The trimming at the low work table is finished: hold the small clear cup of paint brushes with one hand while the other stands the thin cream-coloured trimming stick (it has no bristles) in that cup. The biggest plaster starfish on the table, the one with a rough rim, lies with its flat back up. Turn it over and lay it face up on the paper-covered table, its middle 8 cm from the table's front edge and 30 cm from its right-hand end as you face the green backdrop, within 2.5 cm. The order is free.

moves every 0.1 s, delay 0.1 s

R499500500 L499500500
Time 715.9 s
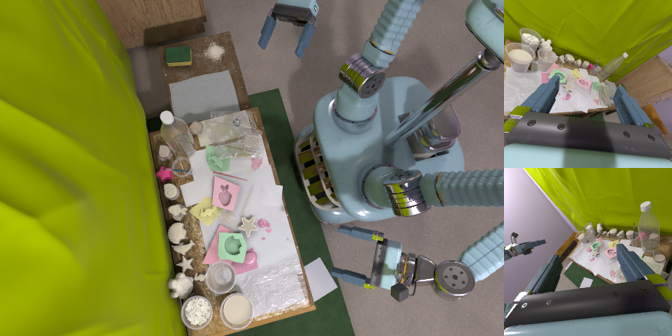C575 R520681371461527412419534547094e620679436 L550699251410535528511457590094e666677283

R500502498501500500500 L501499500
R498507493503499500500
R495517484506498500500
R493527475508497501500
R491535469509497501500
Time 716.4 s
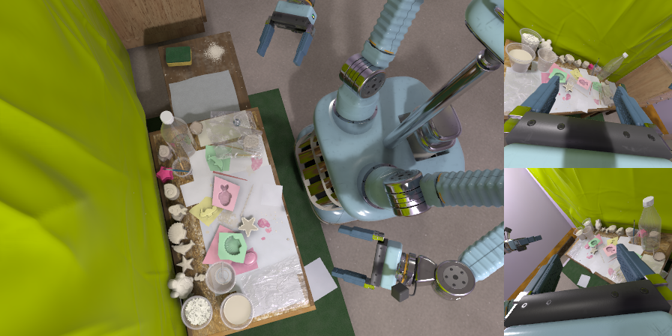C575 R519686366463533413418531547094e619678435 L551699251410535528511458590094e667677283

R491540466510497500460 L498500500
R491542464510497500460
R491541464510496500460 L500500500
R491541464510496501460
R491541464510497501467
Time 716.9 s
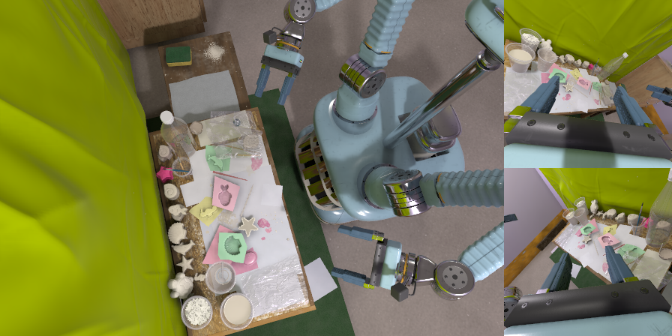C575 R514708347468548418414523546052e606672430 L551699251410535528511458590094e667677283

R491542464509497501500
R491542464509497500500
R490541464510497500500
R490540465510497501500
R490541465509497501500
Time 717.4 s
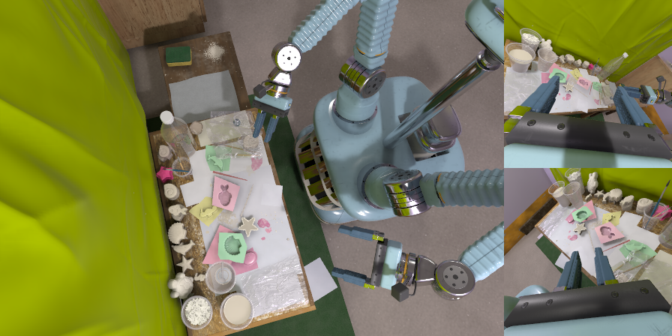C575 R509730328473561426411514544026e586668420 L551699251410535528511458590094e667677283

R491542464509497501500
R490541464510497501500
R490540464510497501500
R490541465510497500500
R491540468509497500500
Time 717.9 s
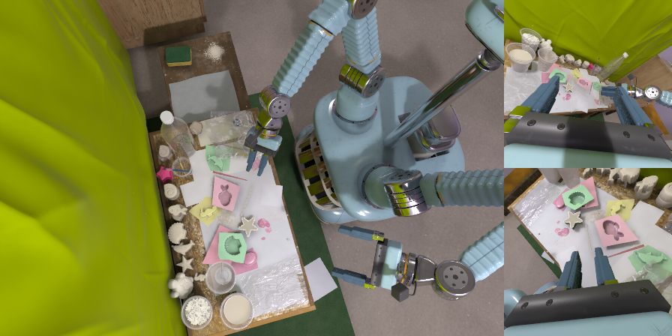C575 R505752310476573436409505540026e565668402 L551699251410535527511458590094e667677283

R492538475508498501500
R494535484507498501500
R496526492 L499499500
R498517497
R499509500
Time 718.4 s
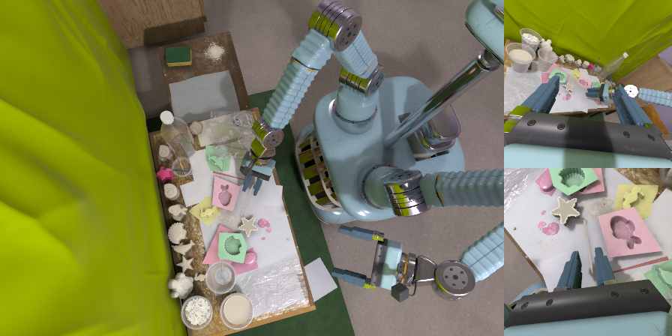C575 R502769300478580444407501537026e554674383 L551699251410535528511458590094e667677283

R499503500 L499500500
hold
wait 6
R499500500
R499501500501500500500
R499503501
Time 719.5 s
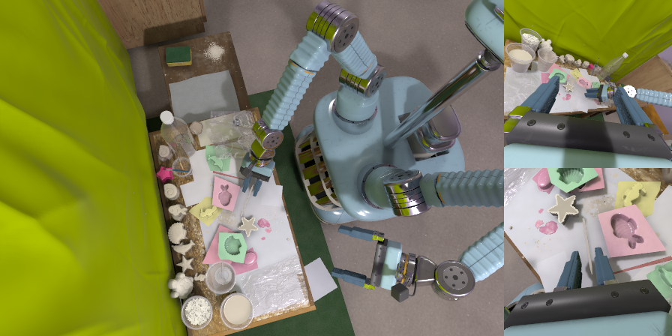C575 R502771300478580444407500537026e552674382 L551699251410535528511457590094e667677283

R500504501
R500505501
R499505501
R499504501
R499504501
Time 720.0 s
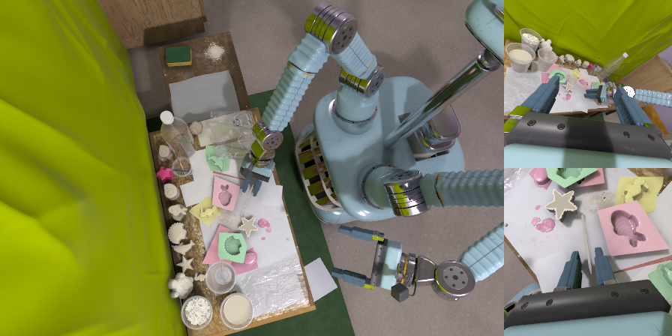C575 R502773300478581445407500537026e551675382 L551699251410535528511457590094e667677283

R500504500
R500504500
R500504500
R499505500
R499500500
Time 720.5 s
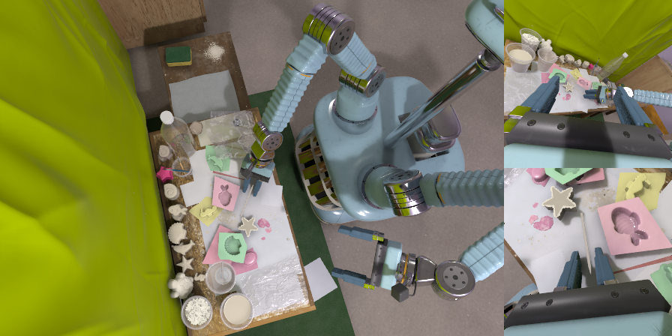C575 R502775300478580445407500537026e550676382 L551699251410535528511457590094e667677283

hold
hold
hold
hold
hold
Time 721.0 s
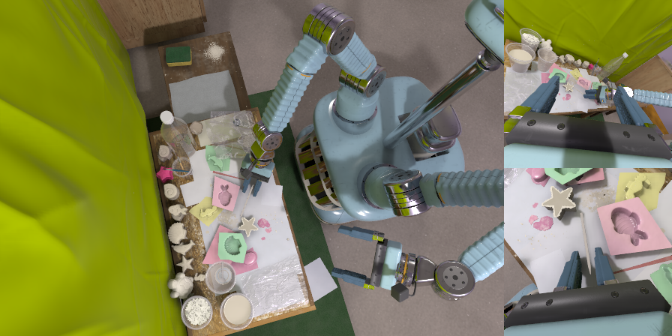C575 R502775300478581445407500537026e550676382 L551699251410535528511457590094e667677283

hold
R500500500500500500490
R500500500500500500490
R499500500500500500491
R499500500500500500492
R499500501500500500497
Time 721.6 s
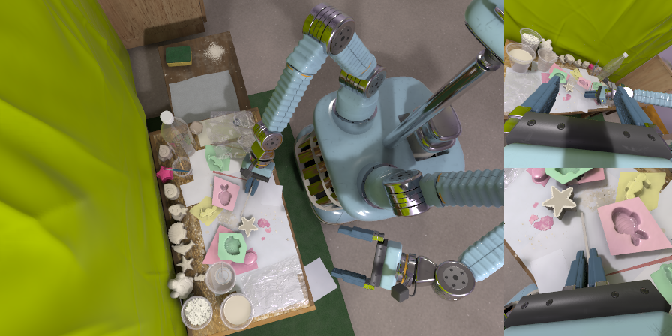C575 R502775300478581445407500537008e550676382 L551699251410535528511457590094e667677283

hold
R500500500
hold
hold
R499500500500499500507
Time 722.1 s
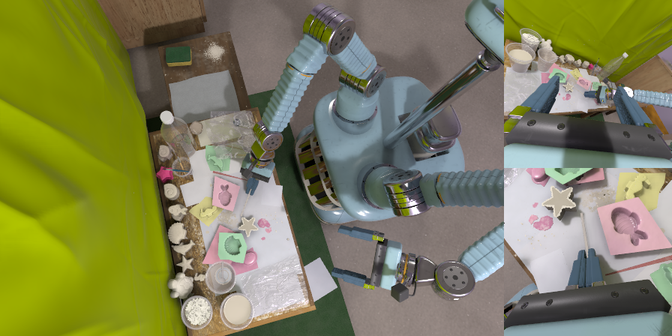C575 R502775301478581445407500537004e550676382 L551699251410535528511457590094e667677283

hold
hold
hold
hold
R499497500
R500494500
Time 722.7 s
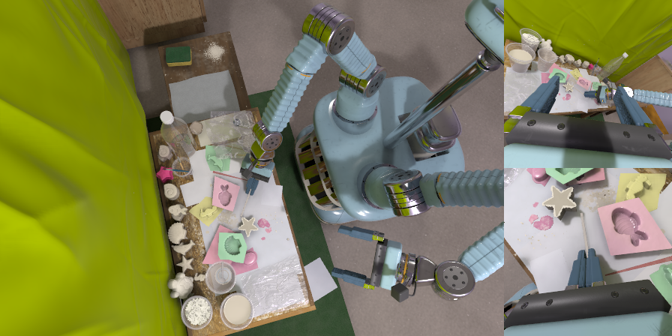C575 R502775301478581445407500536004e550676382 L551699251410535528511457590094e667677283

R500489501502498502500
R499485501504495504500
R497482502507492507500
R496482502509489510500
R494481504510488511500
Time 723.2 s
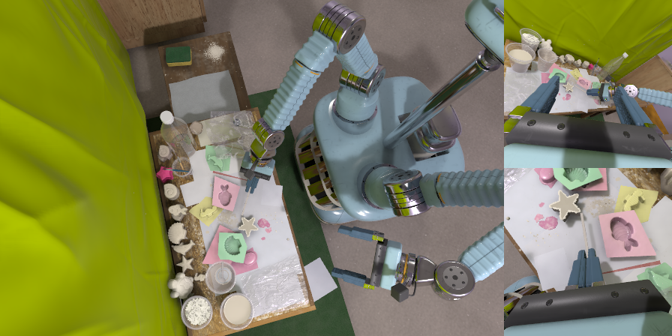C575 R501768301477583449404490527004e556673381 L551699251410535528511457590094e667677283

R491481505510488511500
R488481506510488511500
R488482506510488511500
R487481507510487511500
R486480507510487511500
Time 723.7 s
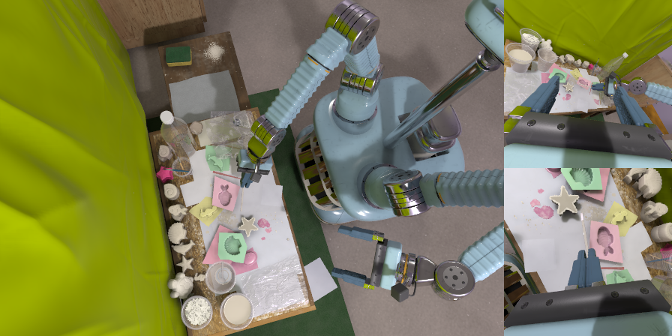C575 R496758304470586459405468502004e562670379 L551699251410535528511457590094e667677283

R487480507510488511500
R487481507510488511500 L498500501
R487481506510488511500 L495502503499501500500
R486481506510488510500 L490505506498502501500
R486481506510488510500 L481511512497503502500
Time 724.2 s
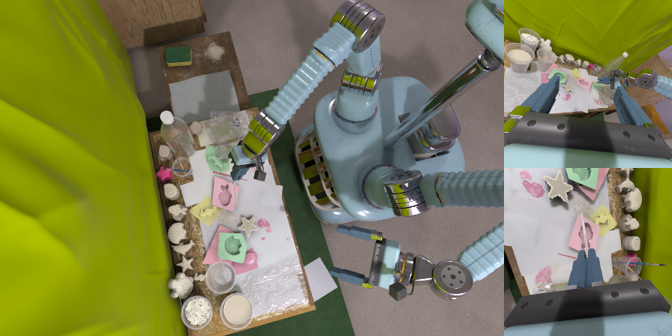C575 R490747308461586467416452473004e565669379 L549700252411535528512458590094e667677283

R487481507510488511500 L472517518496504502500
R487481507510488511500 L464522523495505502500
R487480506510487511500 L461524525495505503500
R487483506510487511500 L459525526495505503500
R486486506510488511500 L459526526495505502500
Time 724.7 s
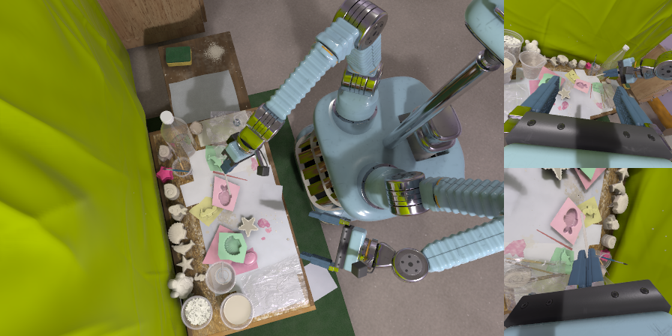C575 R483737311452583473436445446004e567668380 L533710263411533533521466592094e660675273

R486491506510488511500 L459526526495505502500
R487496506510488510500 L460525525496504503500
R487498506510488511500 L458526527496505503500
R487499506510488511500 L459525526495505503476
R487499506510488511500 L459525526495504503500
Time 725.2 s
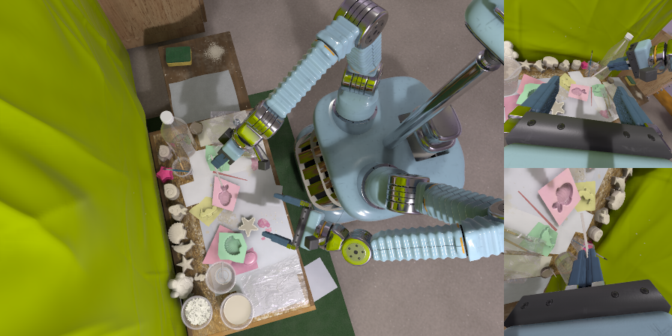C575 R477734314441577476461447424004e567668381 L512723277413532539531475591094e638671261

R487499506510488510500 L459525525495504503500
R487499505510488510500 L459524525495505503500
R487499505510488511500 L459524526495505503500
R487499505510488511500 L459524526495505503500
R488499506510488511500 L459524525496504503500
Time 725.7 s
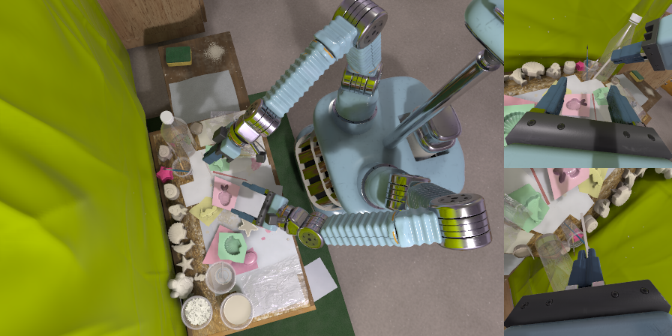C575 R470733317432570476489459410004e567668381 L491737291416532543540485590070e606668265

R488499506510487511500 L458525525496504503500
R487498505510487511500 L458525526495505504500
R487499505510488511500 L459524526495505504500
R488499505510488511500 L460524525495505503500
R488498504510488511500 L464523523496504503500
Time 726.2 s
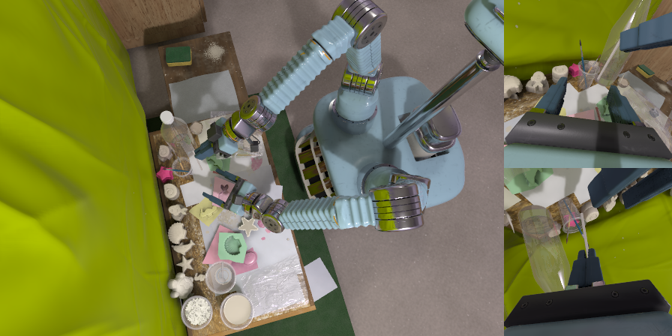C575 R464733320426561472517477404004e566668381 L470750304418531548549494587070e578676273

R488498504510488510500 L468523521496504503500
R489498504509488510500 L475519516e472519515
R490500504509488510500 L481516511499501501500e479516513
R493503502508490508500e516504460 L487511507
R495499502506493506500e521507450 L491508504
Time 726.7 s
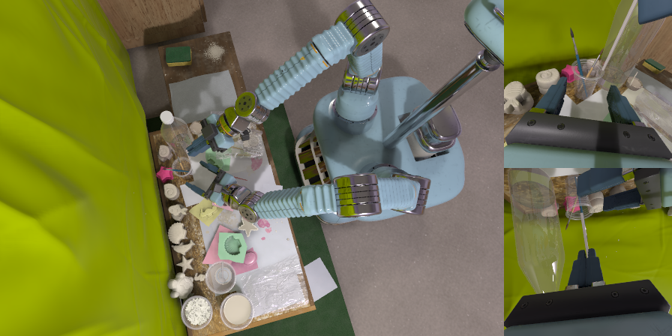C575 R458733322422552465541499409004e568668377 L457761313420531551553500585070e562686281

R497494501503496505500e518506463 L496504502
R499495501e508503483 L499501501
Re502501496
hold
hold
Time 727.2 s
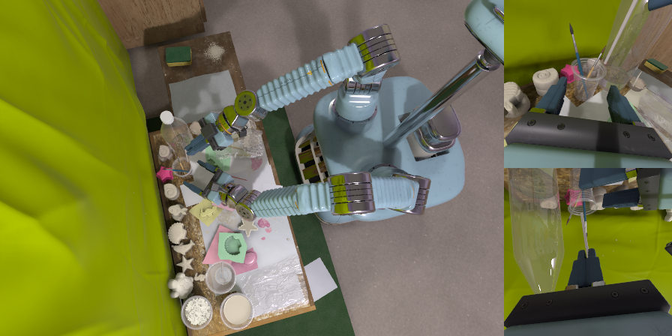C575 R457732322422550463545505411004e574670362 L455763314419531551553500585070e559688282

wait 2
L497501501500500500497
L494503502
L489505505
L485507507
L483508509
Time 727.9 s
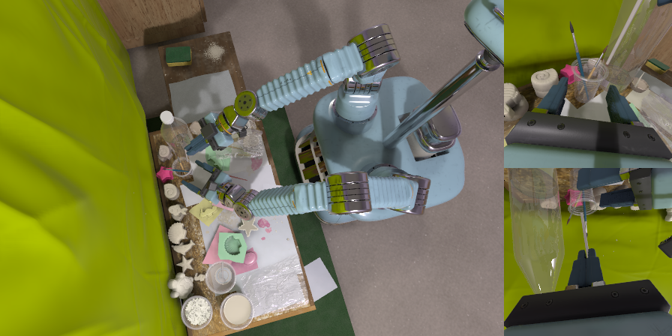C575 R457732322422550463545505411004e574670362 L453764315419531551553500585067e557690283

L484508509
L489506506
L493504504500500500497
hold
hold
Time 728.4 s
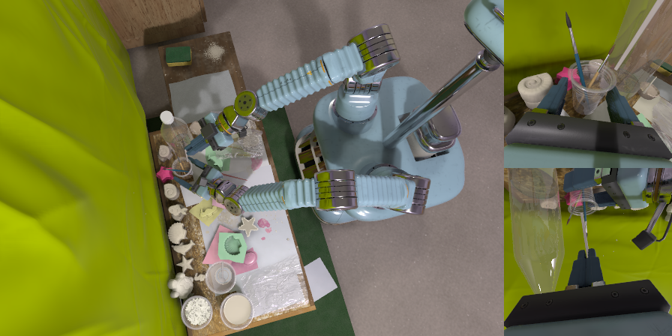C575 R457732322422550463545505411004e574670362 L446768319420531551553500585065e552696286

hold
L500500500500500500497
hold
L500500500500500500497
L500499500
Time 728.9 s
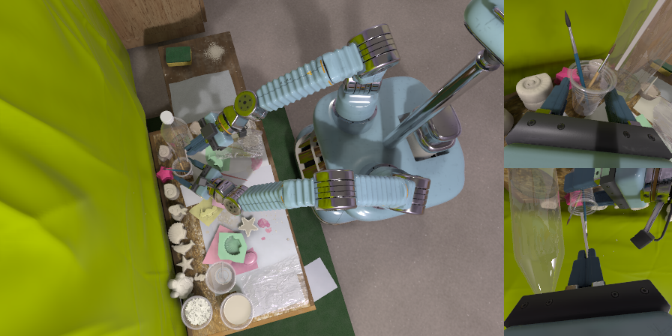C575 R457732322422550463545505411004e574670362 L446768319420531551553500585061e552696286

L500499500500500500497
hold
L500500500500500500497
hold
hold
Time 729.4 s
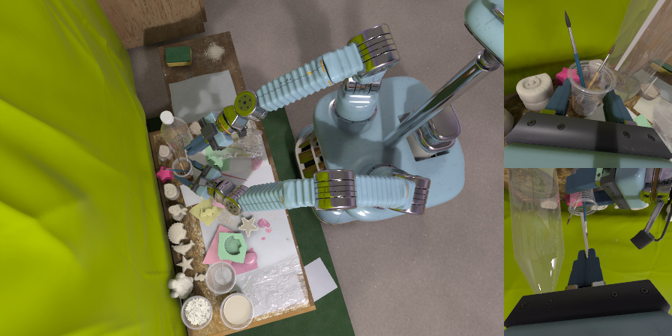C575 R457732322422550463545505411004e574670362 L446768319420531551553500585054e552696286

L500500500500500500497
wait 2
R499503500
R498507499
R497515499
R496522499
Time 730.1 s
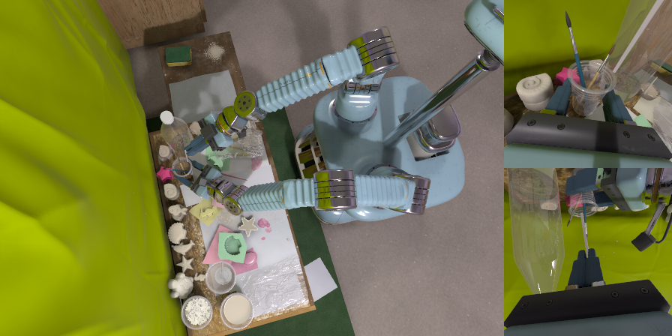C575 R457733322422550463545505411004e574671360 L446768319419531551553500585053e552696286

R496527499e496517468
R496529500e495519469
R496528500e494520472
R496525500e494518477
R497520500e494514483
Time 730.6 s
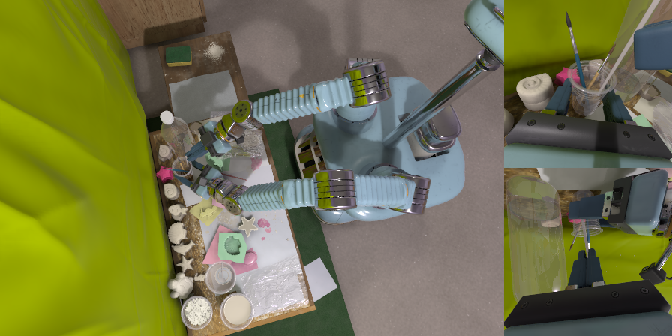C575 R455747322422550463545505411004e571680345 L446768319419531551553500585053e552696286

R498515500e496511488
R499509500e498507493
R500505500500500499516e499503497
hold
hold
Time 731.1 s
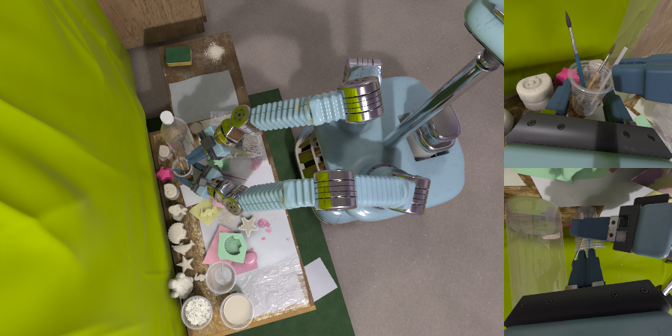C575 R454754322422550463545505411004e569685339 L446768319419531551553500585053e552696286

hold
hold
hold
R503496502
R508492504 L500500500500500500513
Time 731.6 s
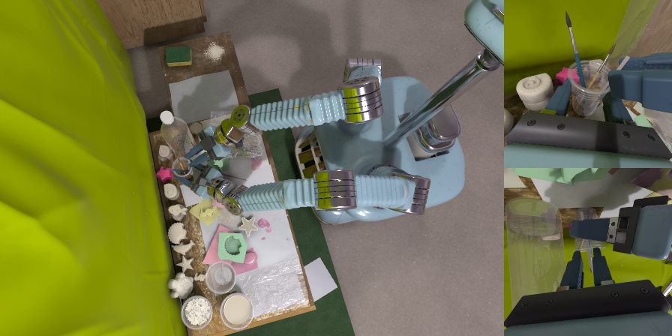C575 R454755322422550463545505411020e569685339 L446768319419531551553500585053e552696286

R515485507
R520479509
R519480509
R515484508 L501498500
R509491505 L505496497
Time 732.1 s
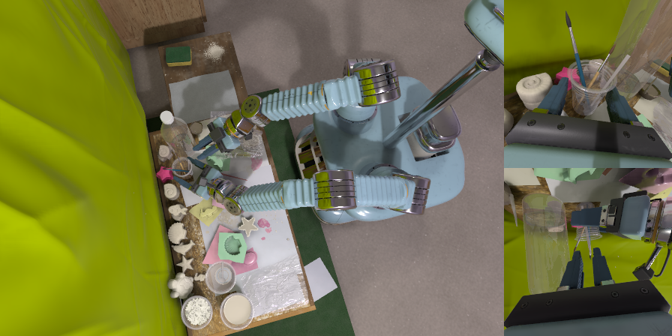C575 R462746326422550463545505411020e577678346 L446768319419531551553500585066e552696286

R504495502 L511493493
R501493500e504497503 L518490489
R501488499499501499500 L521486487
R502483497496505497500 L518480489
R503480495493508494540 L513475491
